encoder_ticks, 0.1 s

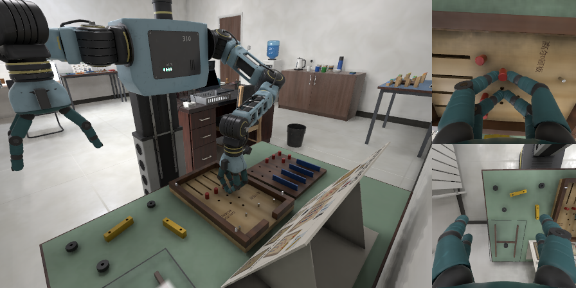R joints 83 111 -77 134 96 -93 -67, 289 -410 1079, 0 0 -100, 0 100 0, 112, tips 19 -66 131, 19 66 131, -19 66 131, -19 -66 131. L joints 58 16 -95 91 60 -78 -99, 375 3 823, -3 1 -100, 100 4 -3, 8, tips 18 10 131, 19 -14 130, -19 -5 129, -19 6 129. Torso joints 780. Base. Camera 786 -434 1256, -68 61 -41, 67 74 -2
2989,3315,1172,3574,3142,994,1287,112,19,-66,131,19,66,131,-19,66,131,-19,-66,131,2712,2235,969,3078,2734,1157,923,8,18,10,131,19,-14,130,-19,-5,129,-19,6,129,780,0,0,2048

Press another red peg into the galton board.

2988,3314,1172,3572,3142,994,1288,112,19,-66,131,19,66,131,-19,66,131,-19,-66,131,2704,2230,965,3062,2728,1168,916,0,18,-1,126,19,5,122,-19,7,123,-19,-6,123,779,0,0,2048
